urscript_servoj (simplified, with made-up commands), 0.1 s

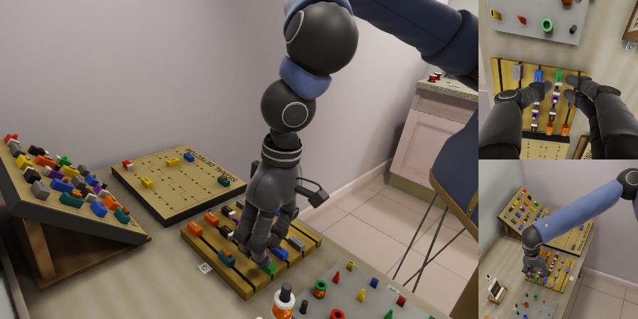R joints 113 -1 -106 101 -70 19 140, 625 225 857, 0 -1 -100, 61 79 0, 21, tips 0 -22 177, 15 21 178, -15 21 178. Torso joints 524. Base. Camera 666 664 1261, 4 -88 -47, -99 -8 7
servoj([1.9748, -0.0234, -1.8506, 1.7592, -1.2225, 0.3372, 2.4440])
rq_move(220)
set_thumb([0.000, -0.022, 0.177])
set_index([0.015, 0.021, 0.178])
set_middle([-0.015, 0.021, 0.178])
set_torso([0.524])
set_base([0.000, 0.000, 0.0000])

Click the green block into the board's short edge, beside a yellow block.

servoj([1.9682, -0.0246, -1.8465, 1.7623, -1.2187, 0.3359, 2.4488])
set_thumb([0.000, -0.023, 0.177])
set_base([0.000, 0.000, 0.0006])
